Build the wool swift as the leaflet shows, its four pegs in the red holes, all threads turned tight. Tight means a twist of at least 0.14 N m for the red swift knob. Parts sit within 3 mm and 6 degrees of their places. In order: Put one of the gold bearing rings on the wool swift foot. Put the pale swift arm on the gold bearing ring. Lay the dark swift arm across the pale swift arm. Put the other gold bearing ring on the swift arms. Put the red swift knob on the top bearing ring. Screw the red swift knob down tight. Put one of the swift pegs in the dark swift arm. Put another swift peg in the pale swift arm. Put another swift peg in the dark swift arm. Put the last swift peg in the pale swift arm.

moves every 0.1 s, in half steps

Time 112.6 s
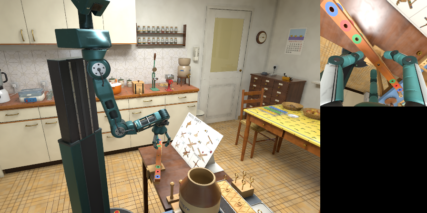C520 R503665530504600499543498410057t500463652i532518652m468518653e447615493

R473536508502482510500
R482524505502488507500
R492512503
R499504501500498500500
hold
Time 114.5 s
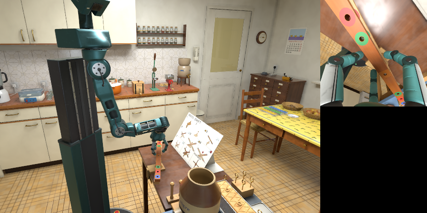C520 R500676531500600500549500413057t500463652i532518652m468518653e446615494

R500506500
hold
R500500500
hold
Rt500503500i498499500m503498500
Rt500505500i496498500m505497500
Rt500505500
Rt500505500i496498500m505497500
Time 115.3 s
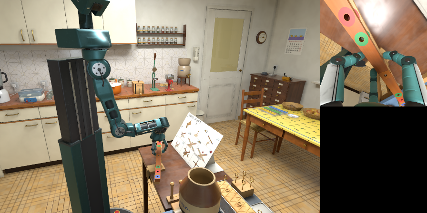C520 R500676531500600500549500413049t500467652i529517652m472516653e446615494

R499500499500498500500t500505500i496498500m505497500
R497500500500496500500t500505500i496498500m505497500
R496500499500494500500t500505500i496498500m505497500
R494500500500492500500t500505500i501500500m505497500
R494500500500492500500t500499500m506497500
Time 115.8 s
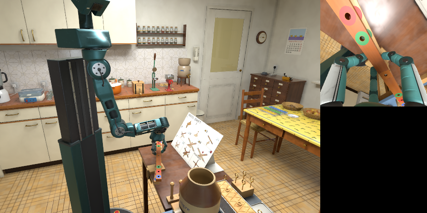C520 R499676531500600500553500415039t500474653i527516653m477513653e446615494

R494500500500494500500t500499500m506497499
R496500499500494500500m506496499
R493500499500492500500m506496499
R493500499500492500500m506497499
R493500499500492500500m506497499
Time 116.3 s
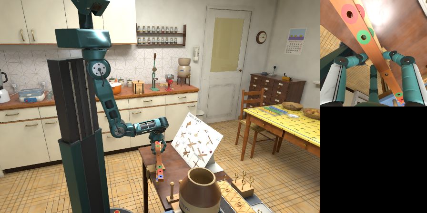C520 R497676531500600500558500419038t500473653i530517653m483510653e446616493

R496500499500492500500i499499499m506497499
R496500499500492500500m506497499
R496500499500492500500m506496499
R494500497500494500500i499499500m506496499
R494500497500496500500m506496499
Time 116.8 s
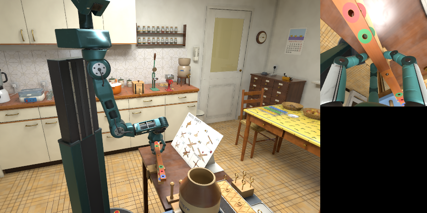C520 R496676531501600500564500423036t500473653i532518653m487508654e445616493

R496500499499496501500i499499500m507496499
R496500499499496501500m507496499
Ri498499499m507496499
R499500499500498500500t500509497i486492496m513493492
R499500499t500518492i474485489m523487482
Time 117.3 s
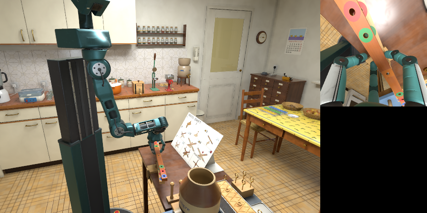C520 R495676530500600500566500425032t500474652i533519653m492504654e445616493

Rt500524488i465480482m529483473
Rt500517491m527484475
Rt500509496i464479482m527484476
Rt500504498
R499498501
R499494501497500500500t500504498i465480482
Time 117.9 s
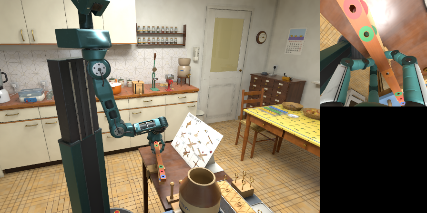C520 R495676530500600500566500425017t500493644i533519653m495503652e445616493

R499490501493500499500
R499486501493500499500
R500482503494500497500
R500480500496500499500
R500484500
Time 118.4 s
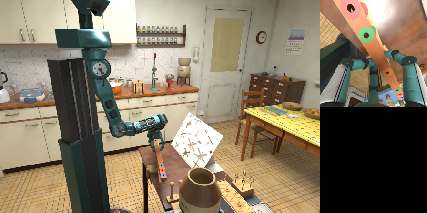C520 R495673530501600495566495425017t500494644i533519653m495503651e445616494

R500488500
hold
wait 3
R500498500
hold
hold
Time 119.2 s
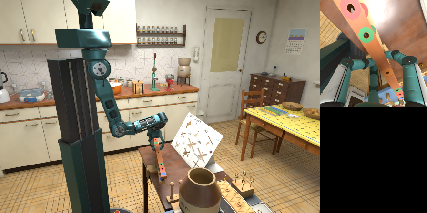C520 R495671530501600494566495425017t500494644i533519653m495503651e445616494

hold
R501498501500504500500
R503498503500510500500
R506498505499516499500
R507498504499520499500
R510500504499526499500
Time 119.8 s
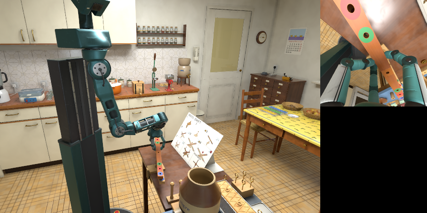C520 R496671531501600494558495419017t500494644i533519653m495503651e445616494

R513500504497530500500
R516500504497532500500
R516500504499534499500
R517500502499534499500
R516500501499534501500
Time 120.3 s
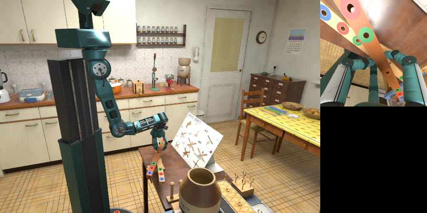C520 R500671532498600492531493405017t500494644i533519653m495503651e445616494

R517500499499534501500
R517500499499534499500
R515500498499534499500
R514500497500534500500
R515500495501534499500
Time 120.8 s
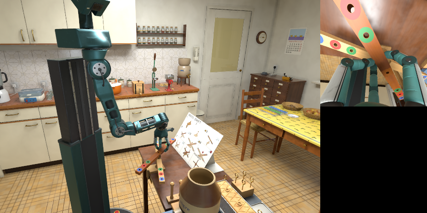C520 R504672532495600493500493400017t500494644i533519653m495503651e446616494

R515498495501534499500
R517498494499534499500
R515500492500534500500
R514500491500534500500
R514500491500534500500
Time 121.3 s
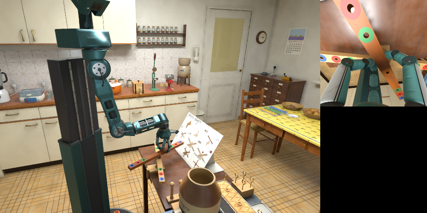C520 R508672530493600495469493405017t500494644i533519653m495503651e445616493

R514500491499534499500
R512500490499534499500
R511498488500534500500
R511498488500534500500
R511500488500532500500i465479482m527485477
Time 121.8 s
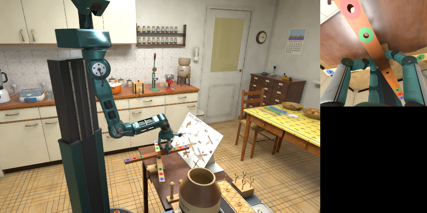C520 R512672527492600497441493420017t500494644i533519653m495503651e444616492

R508500488500530500500
R507498490499524499500
R505498491497520500500
R503500494499514501500
R501500496500510500500
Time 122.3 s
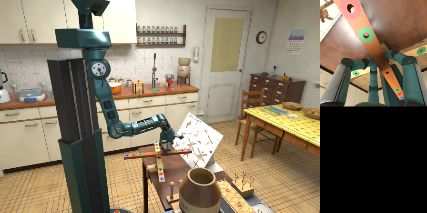C520 R513672525491600498425493434017t500494644i533519653m495503651e443616492

R501500496500506500500
hold
R500498500
hold
hold
